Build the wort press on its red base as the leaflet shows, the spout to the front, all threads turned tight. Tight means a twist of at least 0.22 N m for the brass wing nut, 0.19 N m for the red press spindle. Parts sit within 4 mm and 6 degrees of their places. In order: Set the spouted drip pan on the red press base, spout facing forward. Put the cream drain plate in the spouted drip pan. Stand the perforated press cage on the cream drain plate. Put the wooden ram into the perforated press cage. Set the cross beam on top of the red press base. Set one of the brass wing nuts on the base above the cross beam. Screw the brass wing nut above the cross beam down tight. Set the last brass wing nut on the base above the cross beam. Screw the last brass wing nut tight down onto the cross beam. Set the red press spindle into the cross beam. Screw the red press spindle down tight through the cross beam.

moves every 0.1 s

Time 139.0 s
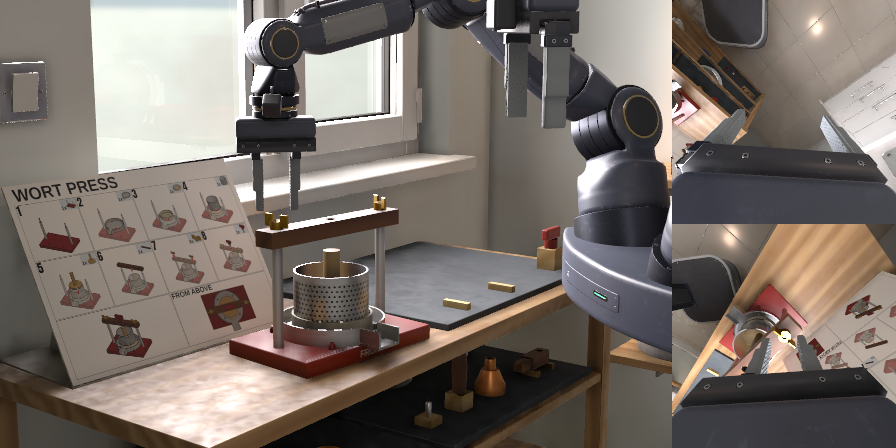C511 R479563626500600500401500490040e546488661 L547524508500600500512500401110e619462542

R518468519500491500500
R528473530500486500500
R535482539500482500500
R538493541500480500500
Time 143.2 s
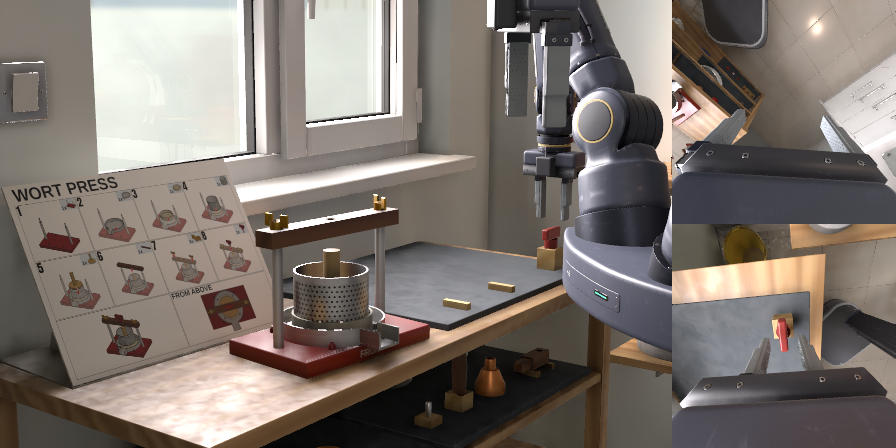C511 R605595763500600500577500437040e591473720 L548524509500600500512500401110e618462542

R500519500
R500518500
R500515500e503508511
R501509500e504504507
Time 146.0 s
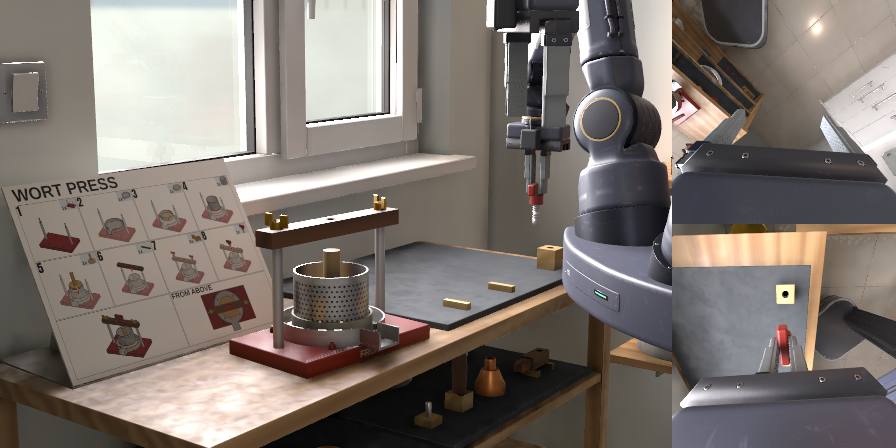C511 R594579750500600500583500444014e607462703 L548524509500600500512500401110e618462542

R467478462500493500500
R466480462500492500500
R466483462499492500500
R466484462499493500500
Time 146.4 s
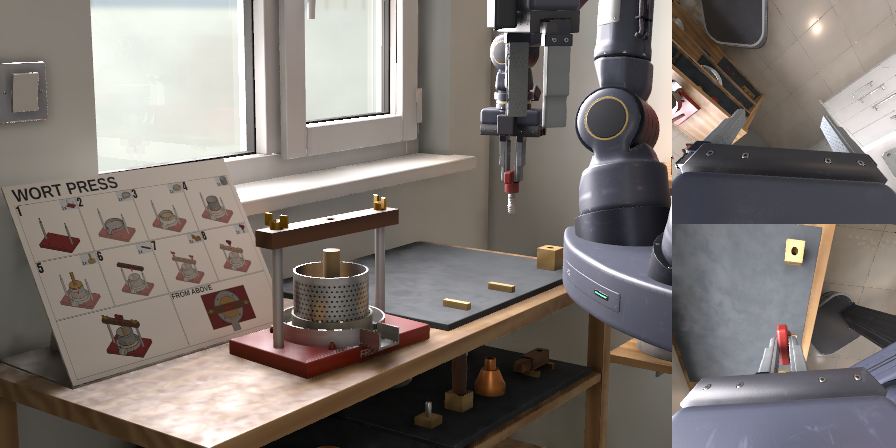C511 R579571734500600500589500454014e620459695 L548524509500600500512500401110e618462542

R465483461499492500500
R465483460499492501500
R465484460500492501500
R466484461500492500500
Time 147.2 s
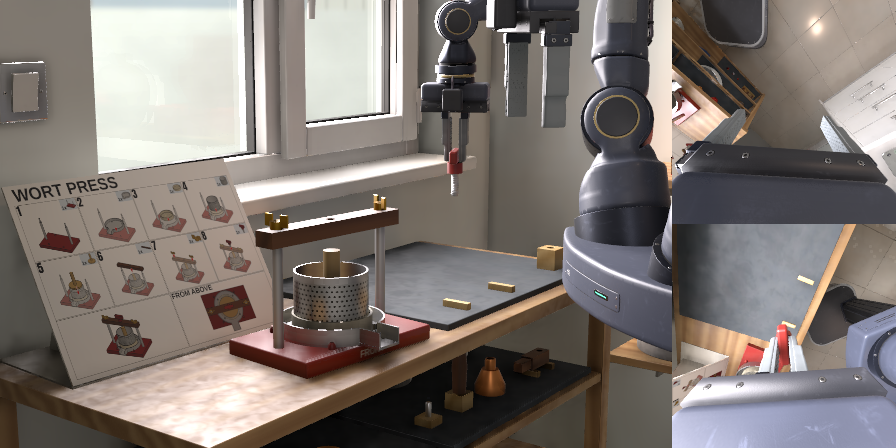C511 R549557701501600501597500476014e618460700 L547524509500600500512500401110e618462542

R465484461499492501500
R465484461499492500500
R466484461499492500500
R466484461500492500500
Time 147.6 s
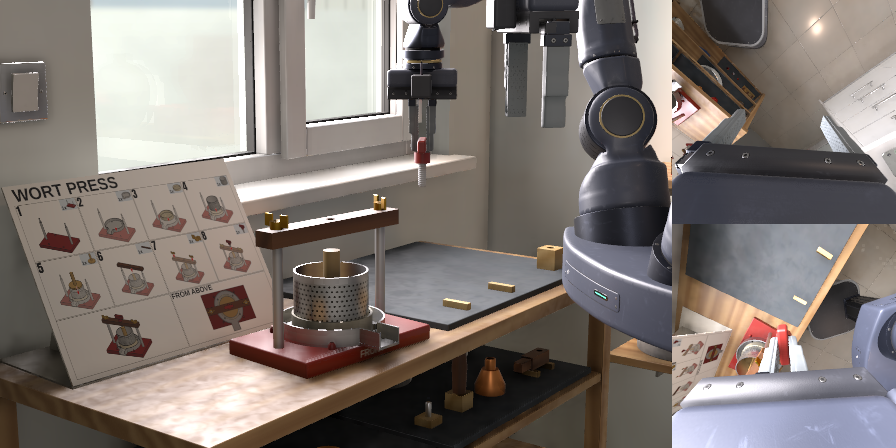C511 R533550684501600500599500487014e605461702 L547524509500600500512500401110e618462542

R467484462500493501500
R466484462500493501500
R466484461499492500500
R466486462499492500500
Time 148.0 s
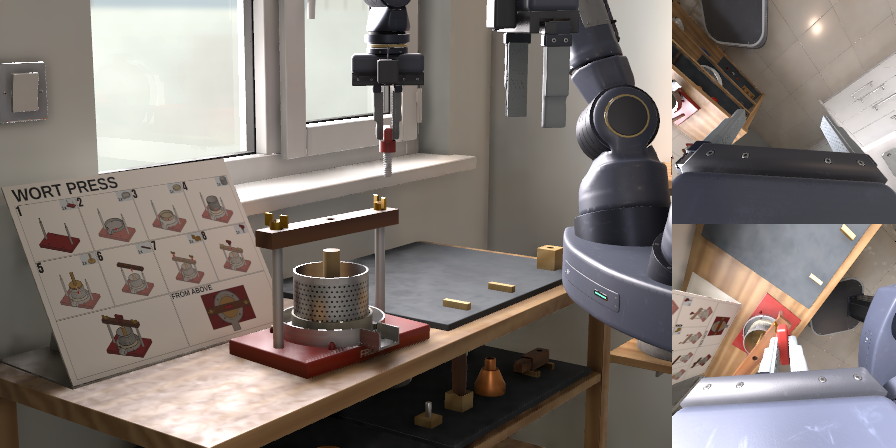C511 R518544667501600500600499499014e588464701 L547524509500600500512500401110e618462542

R466489461500492500500
R466494461500492501500
R466502461500492501500
R468511464500492500500
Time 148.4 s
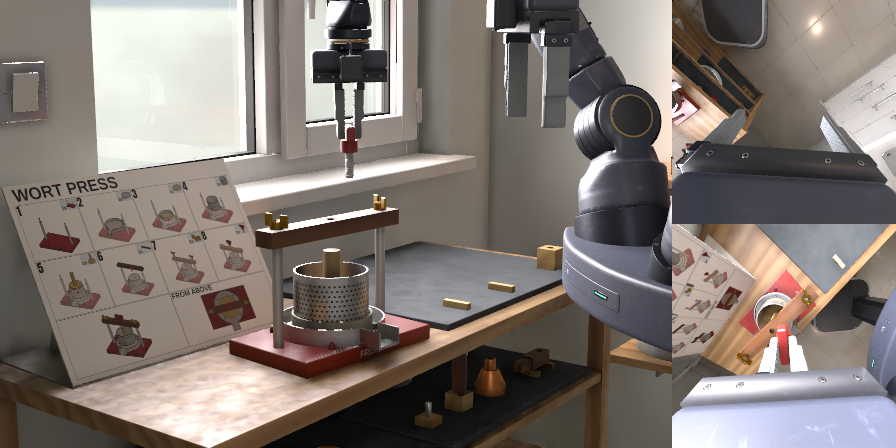C511 R503543650501600501599499511014e570470693 L547524509500600500512500401110e619462542

R478522475500495500500
R488528487499497501500
R496523496
R500516500
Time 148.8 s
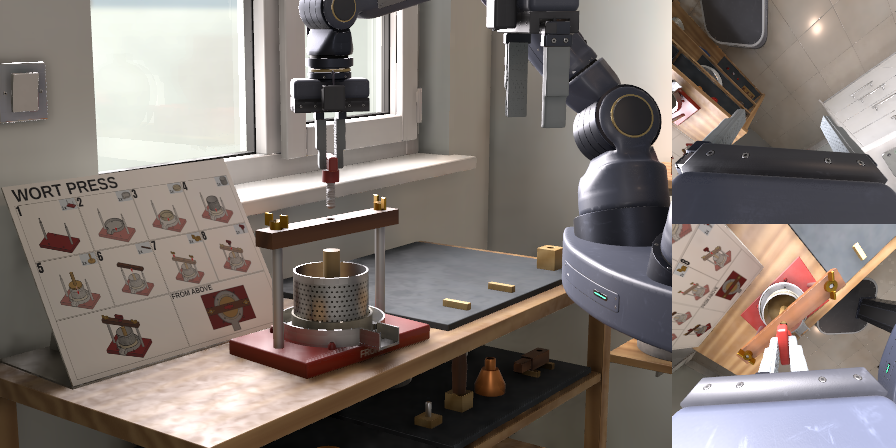C511 R498554645500600500599500515014e560475688 L548524509500600500512500401110e619462542

R501508501
hold
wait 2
R501500501
R501502501
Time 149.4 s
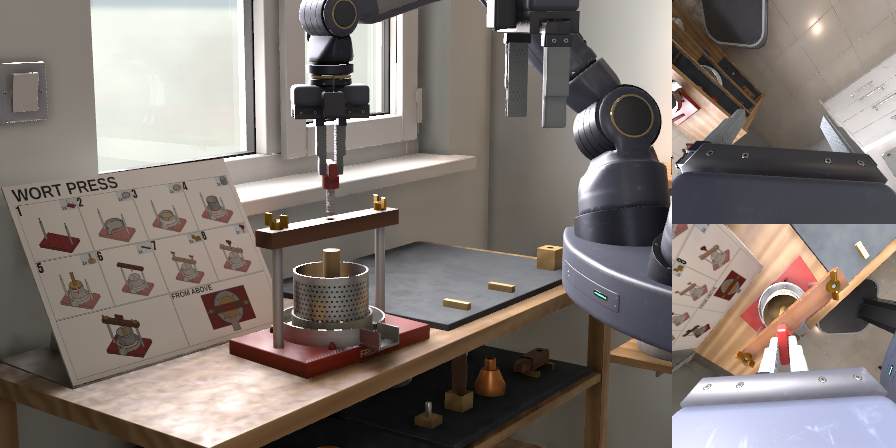C511 R498555645500600500599500515014e560476688 L548524509500600500512500401110e619462542

R501503501
R501504501
R501504501
R501504501
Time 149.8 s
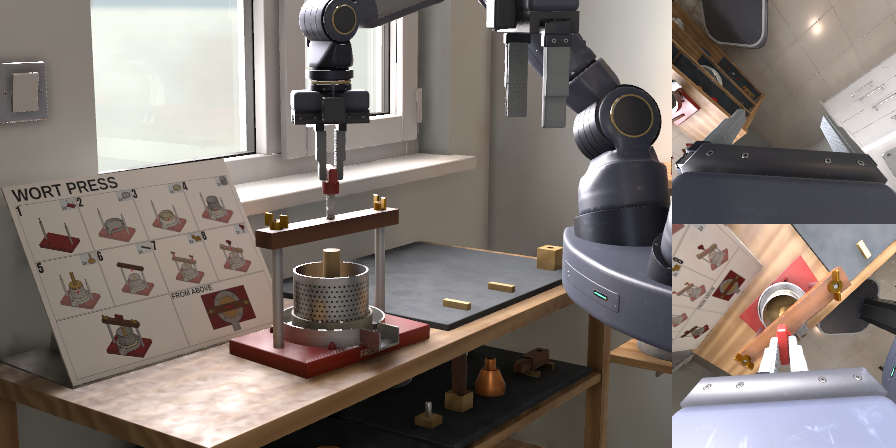C511 R498557645500600500599500515014e559476689 L547524509500600500512500401110e619462542

R501504501
R501504500
R501504500
R501504501
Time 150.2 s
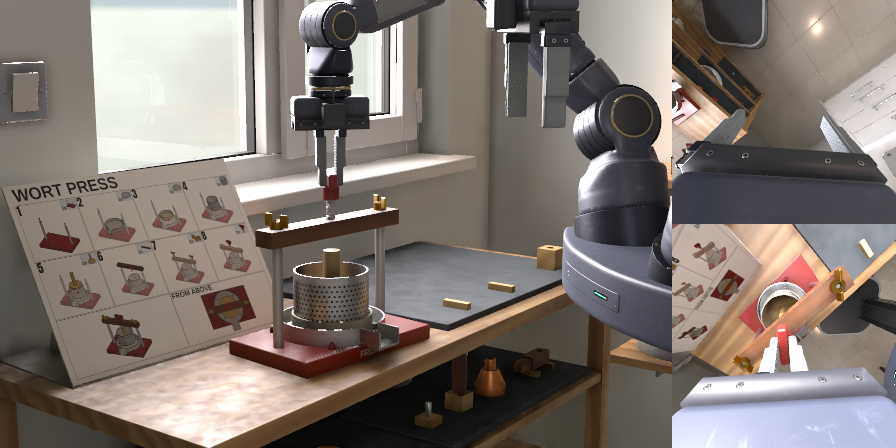C511 R498560645500600500599500515014e558477688 L547524509500600500512500401110e619462542

R501504501
R501503501
R501502500
R501499501
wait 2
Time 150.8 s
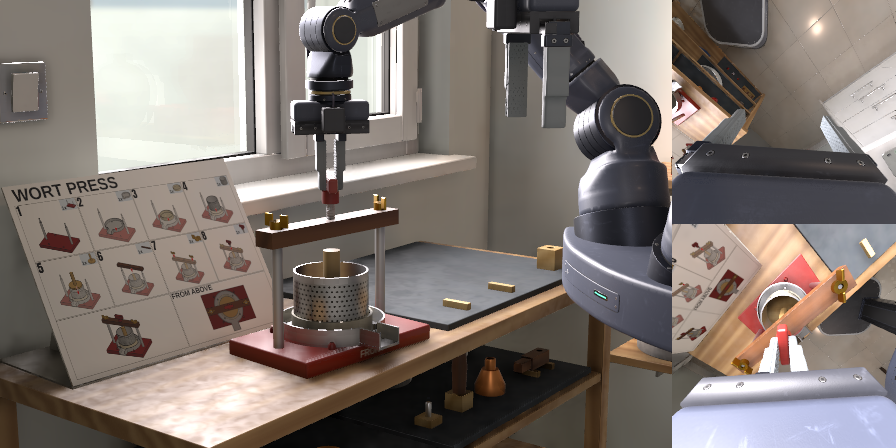C511 R498561645500600500599500515014e558477688 L547524509500600500512500401110e619462542

hold
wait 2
R501499500500523501500
R501499500500546501500
R501499501500556501500
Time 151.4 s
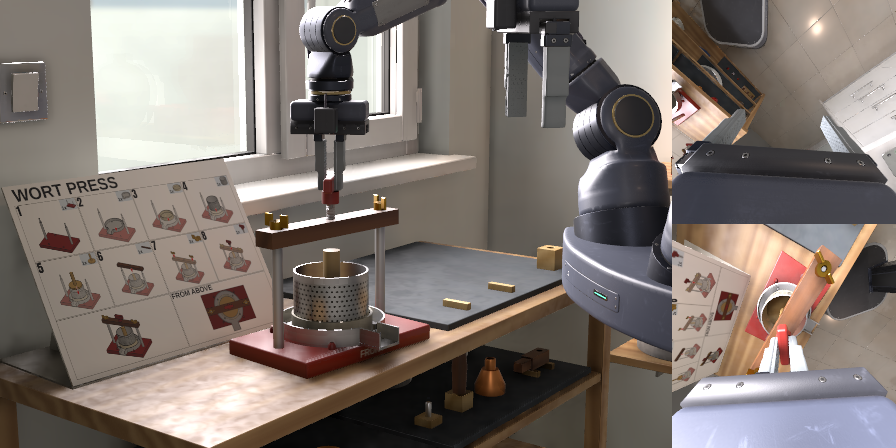C511 R497561645500600500596500472014e559476687 L547524509500600500512500401110e619462542

R501499501500557501500
R501499501500557500500
R501500501500556500500
R501500501500556500500
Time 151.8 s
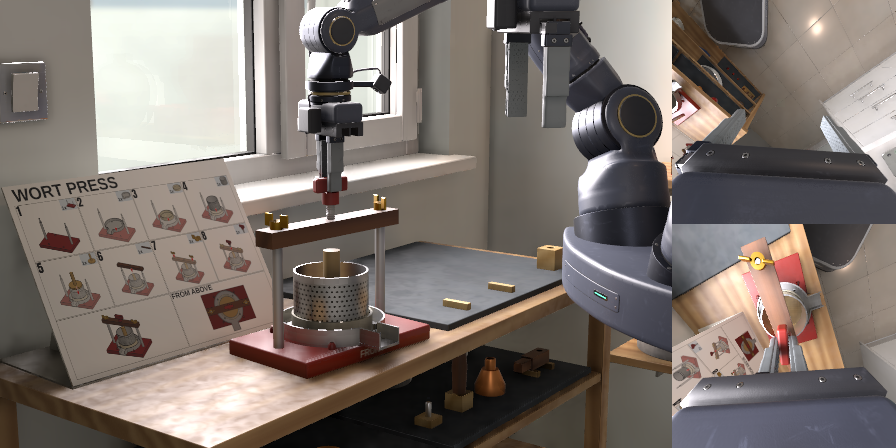C511 R497561645500600500543500410014e561473682 L548524509500600500512500401110e619462542

R501500501500553500540
R501500501500533500540
R501500501500513500540
R501499501500502500539
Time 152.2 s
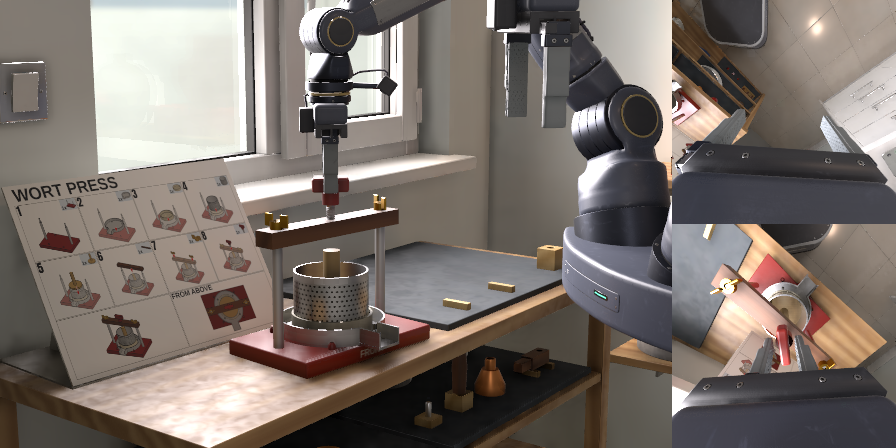C511 R497561645500600500504500400038e562472678 L547524509500600500512500401110e619462542

hold
hold
hold
R501498504
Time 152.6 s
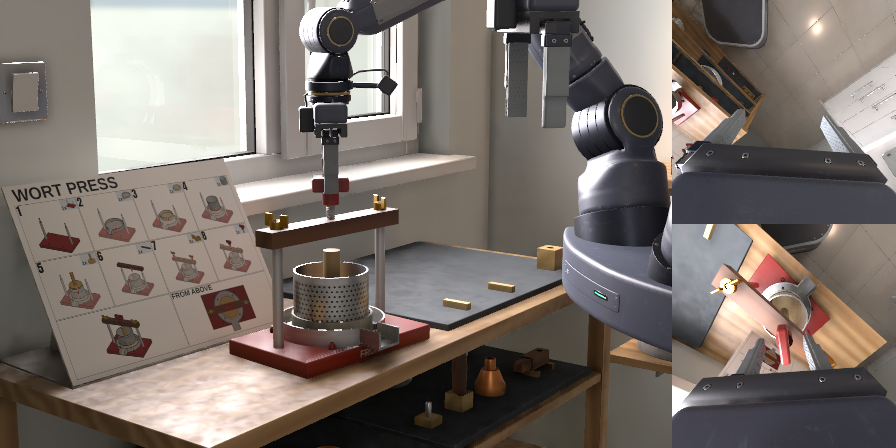C511 R497561645500600500504500400055e562472678 L547524509500600500512500401110e619462542

R499496508
R491497510
R482499510
R482500513
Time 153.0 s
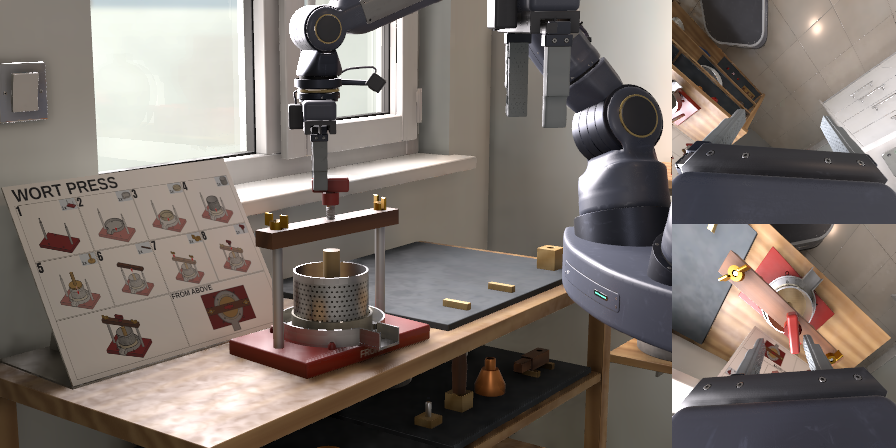C511 R492560649500600500504500400055e560474679 L548524509500600500512500401110e619462542

R488500517
R498500520
R506500522
R516500519
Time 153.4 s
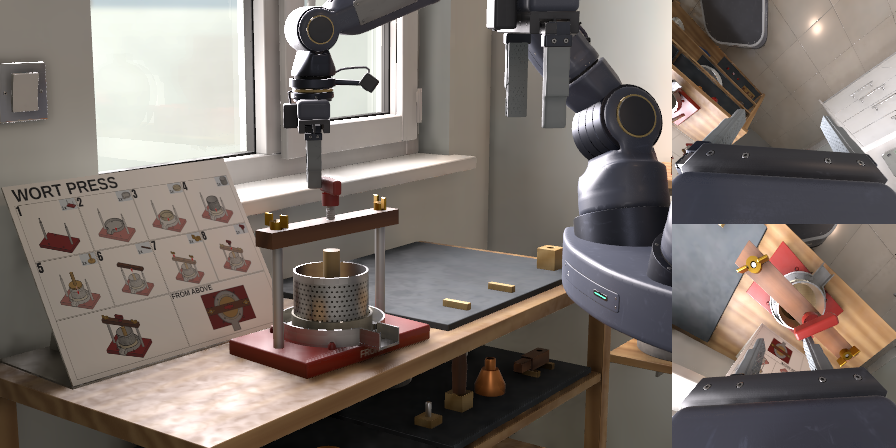C511 R492561656500600500504500400055e560474682 L547524509500600500512500401110e619462542

R523500514
R527501505
R527501497
R522500488
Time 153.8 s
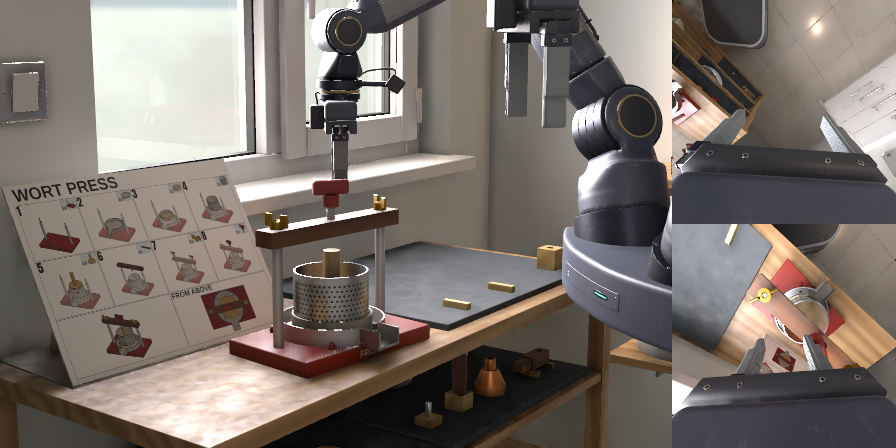C511 R502561658500600500504500400055e567470685 L548524509500600500512500401110e619462542

R514500482
R504500480
R496500479
R486500483
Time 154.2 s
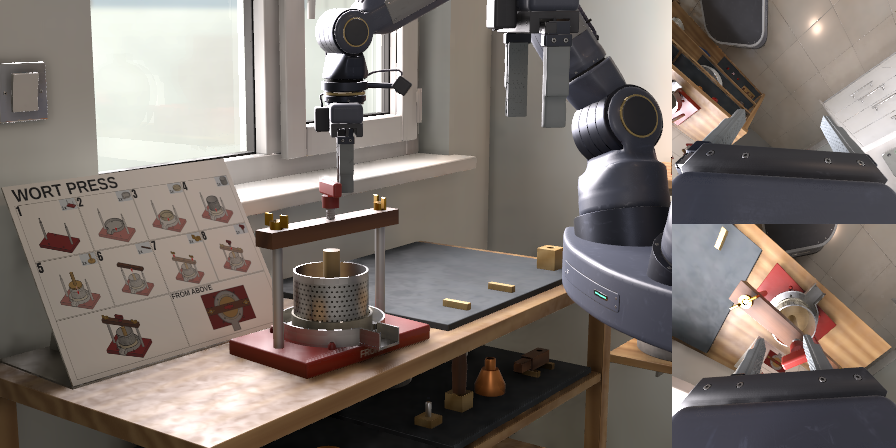C511 R502562650500600500504500400054e566470682 L548524509500600500512500401110e619462542

R479501488
R475501497
R475501505
R481500513
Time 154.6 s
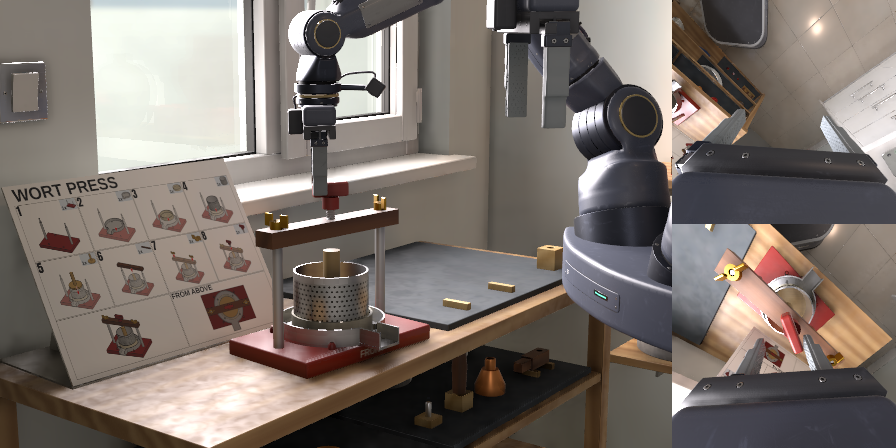C511 R492562649501600500505500400055e559474679 L547524508500600500512500401110e619462542

R488500519500500501500
R498500522
R507500522
R516500519
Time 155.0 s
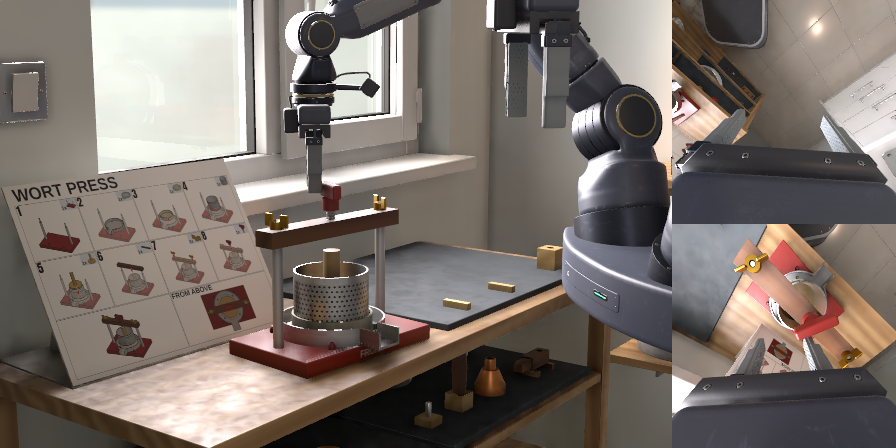C511 R492563656500600500505500400055e560474682 L547524509500600500512500401110e619462542

R523501514
R527501505
R527500497
R522500488
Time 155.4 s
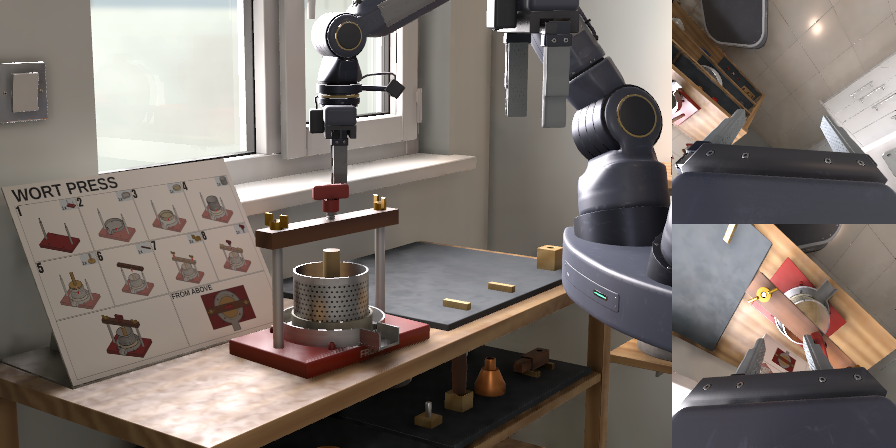C511 R502563658499600500504500400055e566470685 L548524509500600500512500401110e619462542

R515500482
R505501480
R496501480
R486501483
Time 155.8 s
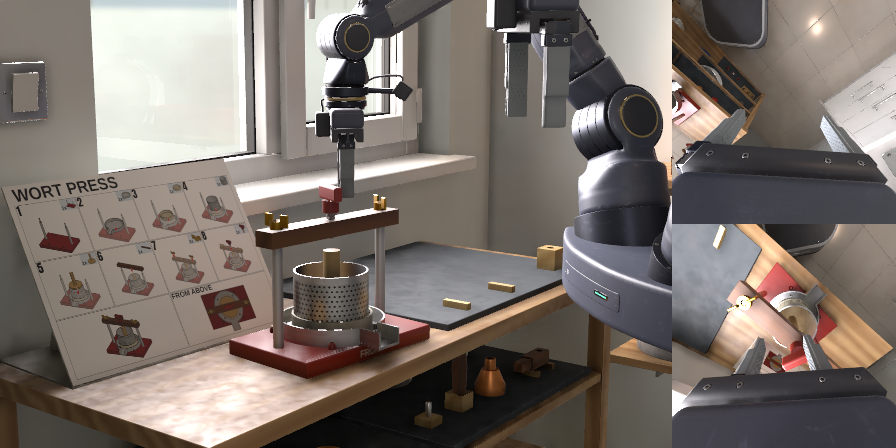C511 R502564650500600501505501400054e566470682 L548524509500600500512500401110e619462542

R479500488
R475500497
R475500505
R480501513
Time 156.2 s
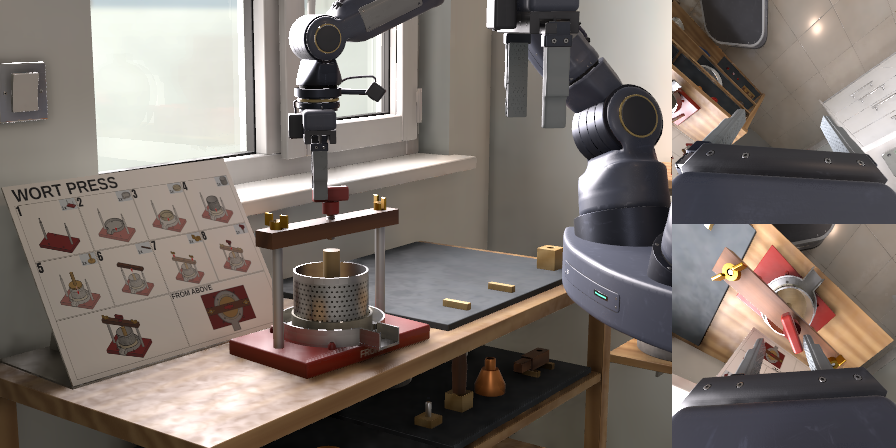C511 R492564649500600500505500400055e559475679 L547524508500600500512500401110e619462542

R488501519
R498500522
R506500523
R516500519
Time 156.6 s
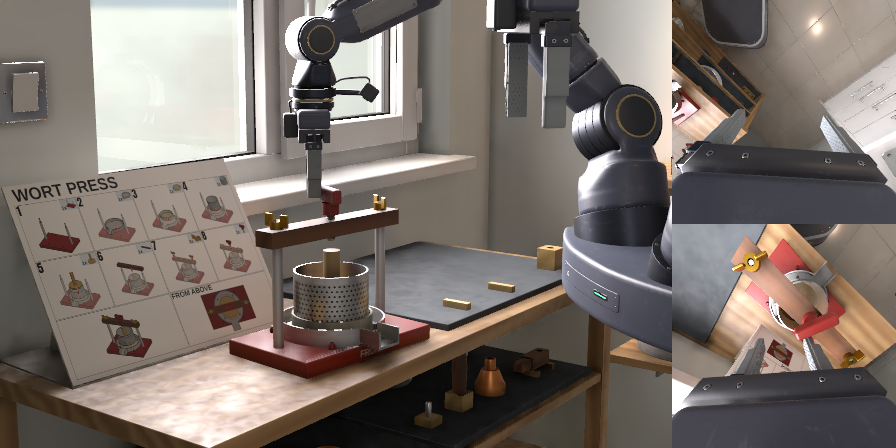C511 R492564657500600500505500400055e559475682 L547524509500600500512500401110e619462542

R524501514
R527500504
R526500496
R521500488
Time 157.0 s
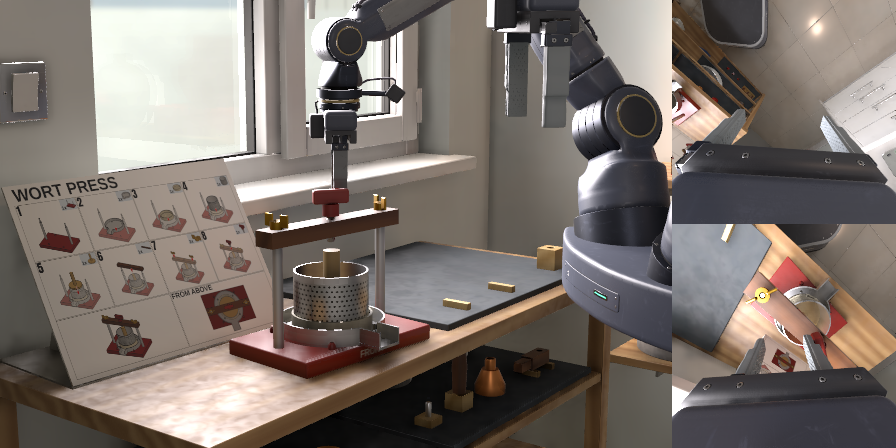C511 R502565657499600500504500400055e566470685 L548524509500600500512500401110e619462542

R515500483
R504500480
R495501479
R486501483
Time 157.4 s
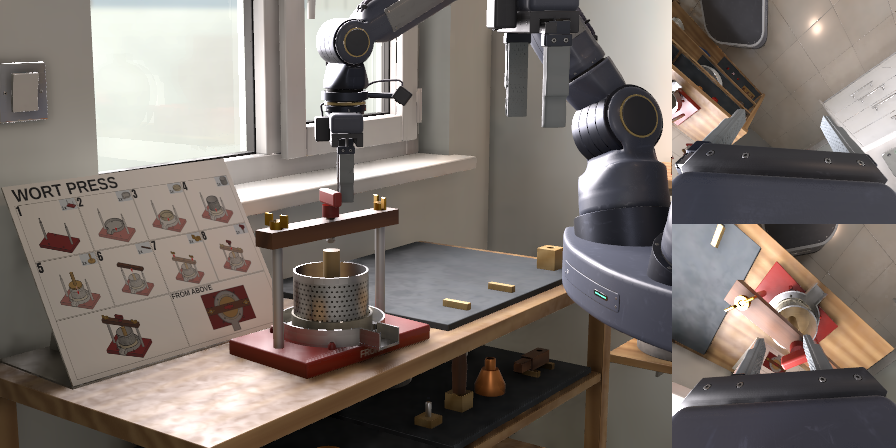C511 R502565649500600500505500400054e565470682 L548524509500600500512500401110e619462542

R481501488
R486501490
R495500491500500500481
R501500495
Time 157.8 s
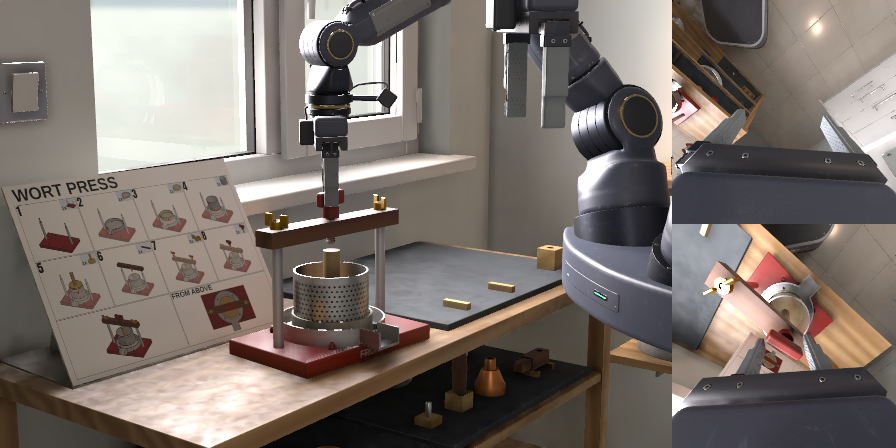C511 R498566645500600501505501400055e560473678 L547524509500600500512500401110e619462542

hold
hold
hold
hold
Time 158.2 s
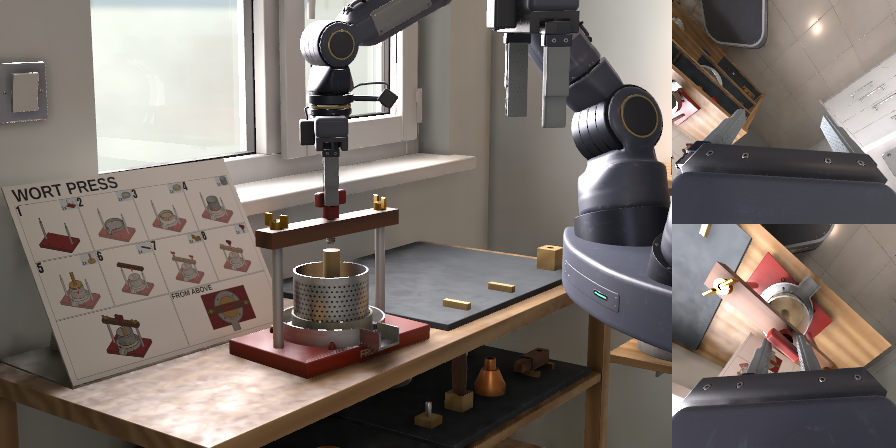C511 R498566645500600501505501400036e560473678 L547524509500600500512500401110e619462542

hold
R501499500
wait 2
R501499500499523501500
R501499500499547501500
R501499500500557500500e502498489
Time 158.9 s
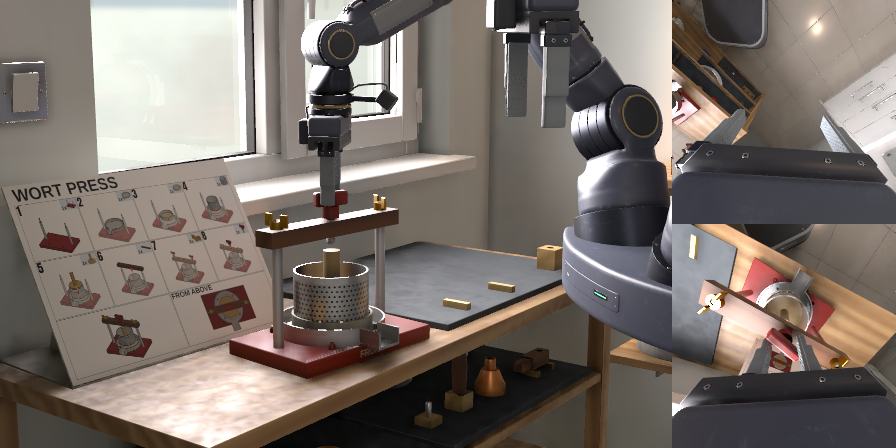C511 R498566645500600500472500404036e561473676 L547524509500600500512500401110e619462542

R501499500500557500500
R501500501500557500500
R501499501500555500500
R501499501500545500500
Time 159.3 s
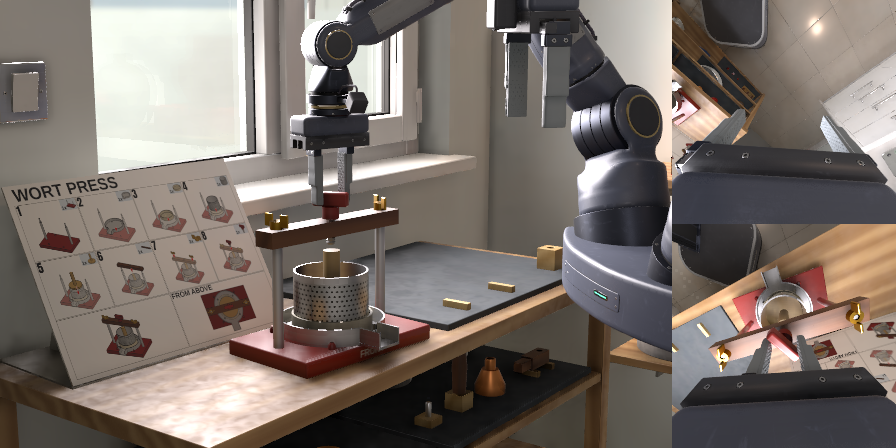C511 R498566645500600500410500456036e563472670 L548524509500600500512500401110e619462542

R501499501500534501500
R501499501500529501500
R501499501500528500500
R501499501500527500500
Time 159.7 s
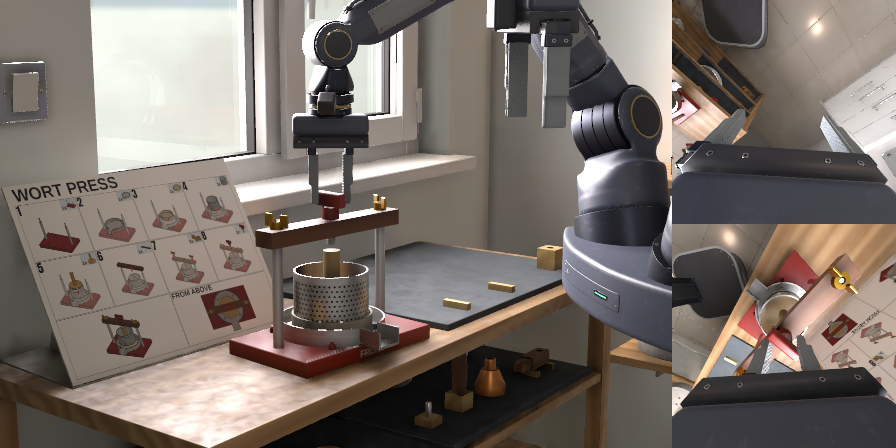C511 R498566645500600500400500502036e564471666 L548524509500600500512500401110e619462542

R501499501500528500500
R501500501500528500500
R501499501500528500500
R501499501500528500500
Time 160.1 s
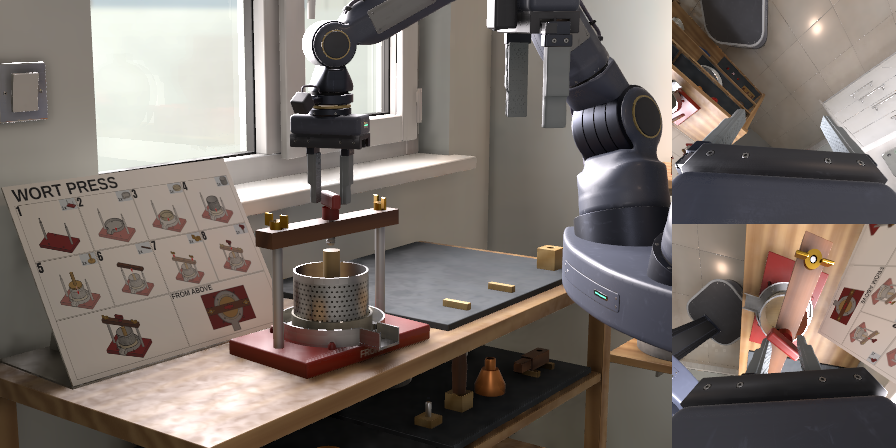C511 R497566645500600500409500542037e565471663 L548524509500600500512500401110e619462542

R501499501500499500500
hold
hold
hold
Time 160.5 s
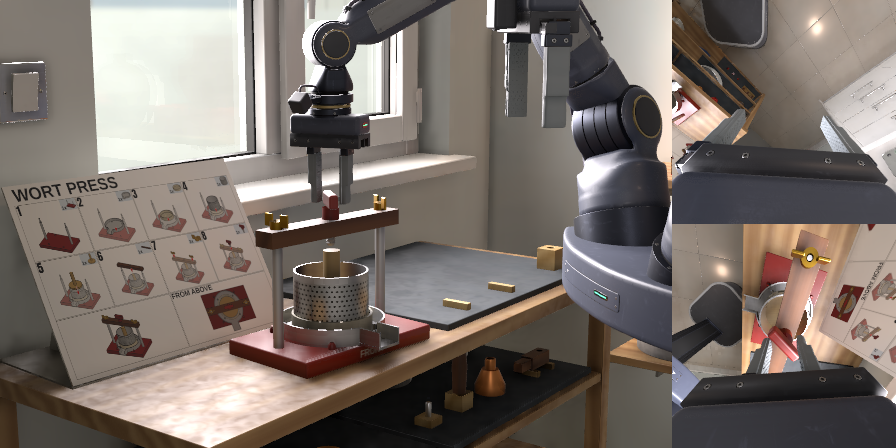C511 R497566645500600500409500541036e565471663 L547524509500600500512500401110e619462542

hold
R501494501500500500540
R501486501500500500540
R502473501500499500540
R506464502500498500540
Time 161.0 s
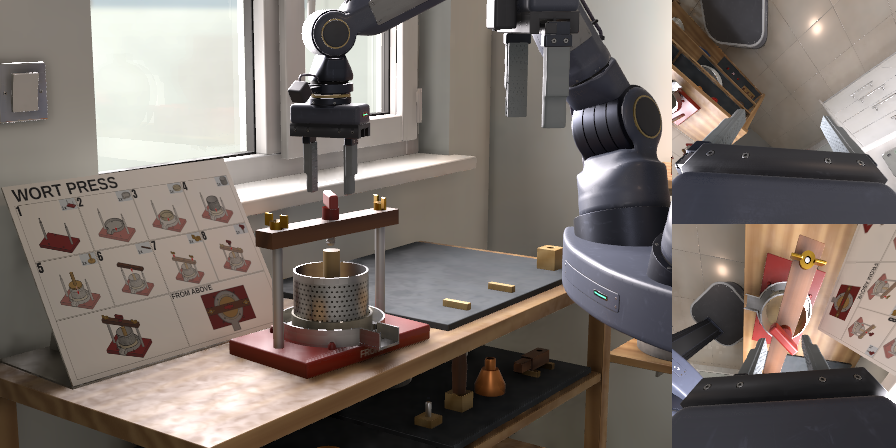C511 R498560645500600500409500540057e567469664 L547524509500600500512500401110e619462542

R518463505500493500533
R532471509500488500500
R544479512500483500500
R550486513500481500500
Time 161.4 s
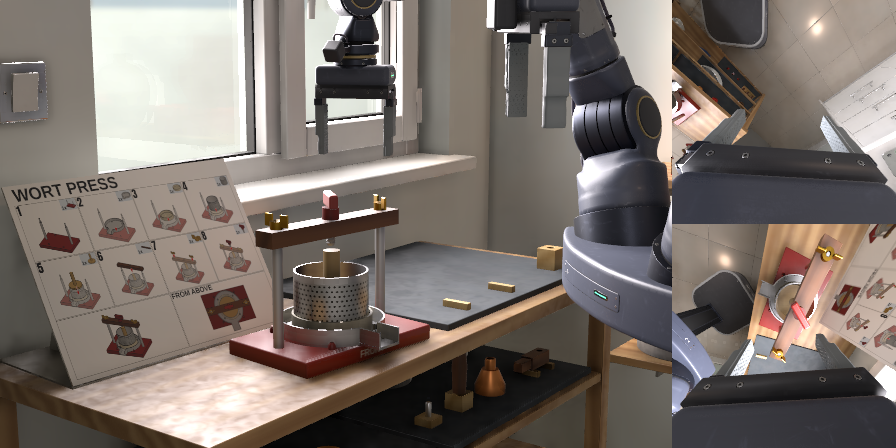C511 R510547648500600500403500525090e580462672 L548524509500600500512500401110e619462542

R548490512500481500500
R541492511500484499500
R530495508500488499500
R519497505500492500500
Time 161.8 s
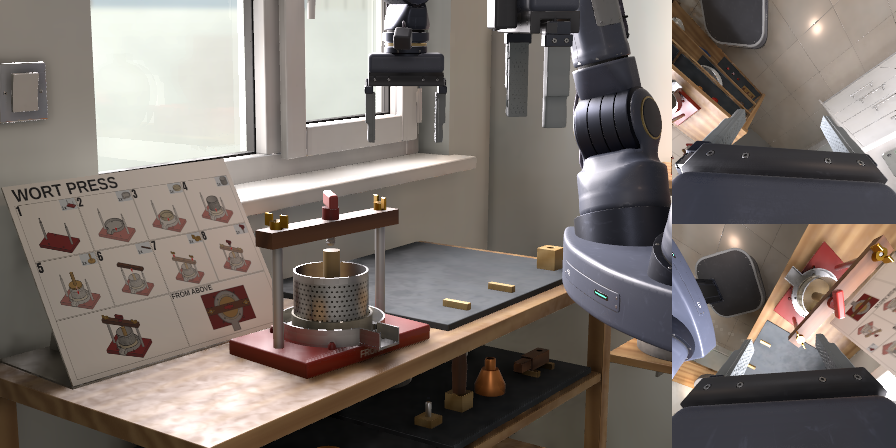C511 R527544652500600500400500501090e593459685 L548524509500600500512500401110e618462542

R509498503
hold
hold
hold
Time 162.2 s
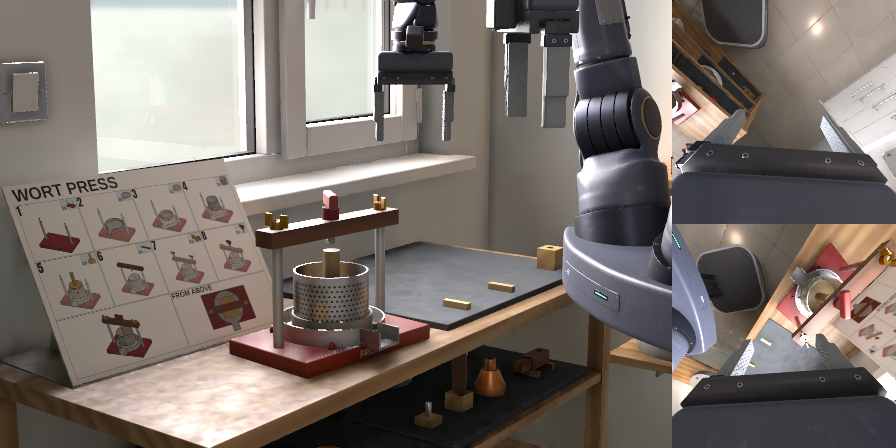C511 R529543653499600500400499498090e595459687 L547524509500600500512500401110e618462542

hold
hold
hold
hold
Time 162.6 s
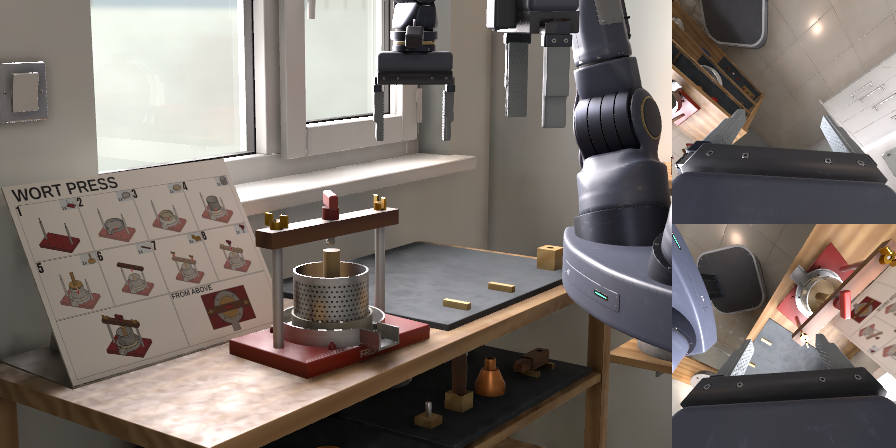C511 R529543653500600500400500498090e595459687 L547524509500600500512500401110e618462542

hold
hold
hold
hold
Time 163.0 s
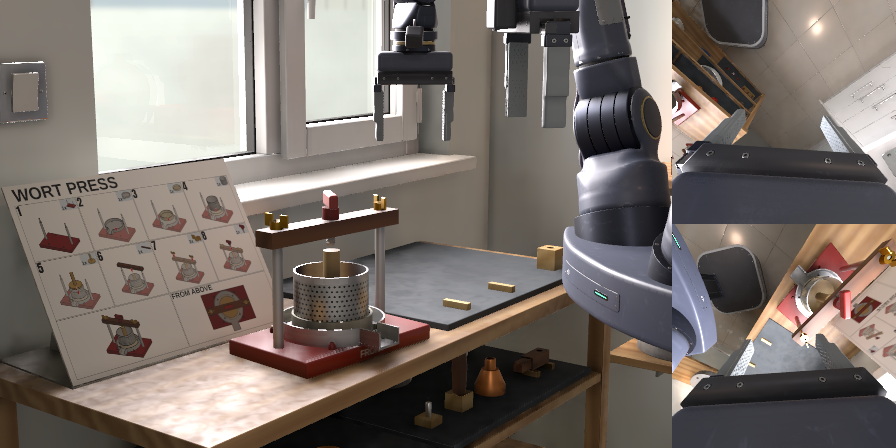C511 R529543653500600500400500498090e595459687 L547524509500600500512500401110e618462542

done
